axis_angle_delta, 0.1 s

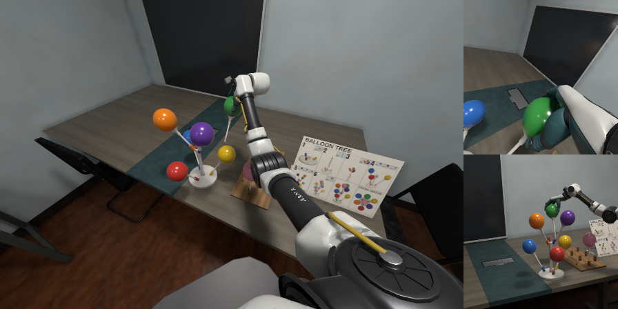R 721 -333 398, 31 23 -92, 93 -26 25, 81, tips 15 -2 124, 21 94 126, 4 96 125, -13 95 122, -28 92 108. Base. Camera 75 -39 750, 65 -30 -69, -42 -91 0

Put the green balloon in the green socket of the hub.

position: 1.7 4.7 2.4; rotation: 0.46 0.02 0.89 7.3; gripper: 6.6; thumb: -0.1 0.2 0.1; index: 0.0 -0.1 0.0; middle: 0.0 -0.1 0.0; ring: 0.0 -0.1 0.0; little: 0.0 -0.1 0.1
base: 0.0 0.0 0.0
